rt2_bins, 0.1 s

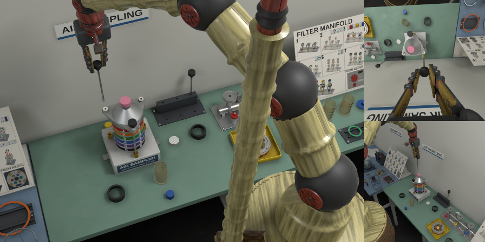R 560 552 443, 17 6 -98, -33 94 1, 26. Base. Camera -508 321 1500, 62 -1 -78, -2 -100 1

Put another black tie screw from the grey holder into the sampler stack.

0 128 128 122 128 128 128 219 128 128 128
